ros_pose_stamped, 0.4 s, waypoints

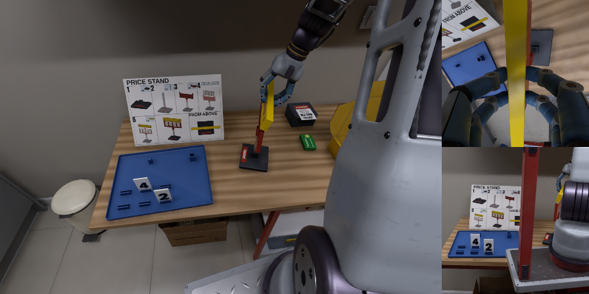R 725 -155 1118, 13 28 -95, -44 -85 -31, 15, tips 18 -14 146, 18 17 146, -18 17 146, -18 -14 146. Base. Head -17 47. Camera 213 167 1505, 65 -19 -73, -29 -96 0
pose: {position: {x: 0.7248, y: -0.1546, z: 1.1177}, orientation: {x: -0.960, y: 0.231, z: -0.030, w: 0.153}}
gripper: {position: 0.0151}
thumb: {thumb_x: 0.0183, thumb_y: -0.0139, thumb_z: 0.1459}
index: {index_x: 0.0184, index_y: 0.0172, index_z: 0.1461}
middle: {middle_x: -0.0184, middle_y: 0.0170, middle_z: 0.1456}
ring: {ring_x: -0.0184, ring_y: -0.0143, ring_z: 0.1456}
base: {forward: 0.0000, left: 0.0000, turn_left: 0.000}
head: {pan: -0.289, tilt: 0.825}

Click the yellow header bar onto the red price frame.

pose: {position: {x: 0.7246, y: -0.1542, z: 1.1132}, orientation: {x: -0.960, y: 0.232, z: -0.030, w: 0.153}}
gripper: {position: 0.0007}
thumb: {thumb_x: 0.0182, thumb_y: 0.0140, thumb_z: 0.1309}
index: {index_x: 0.0184, index_y: -0.0234, index_z: 0.1214}
middle: {middle_x: -0.0184, middle_y: -0.0205, middle_z: 0.1231}
ring: {ring_x: -0.0184, ring_y: 0.0225, ring_z: 0.1223}
base: {forward: 0.0000, left: -0.0002, turn_left: 0.000}
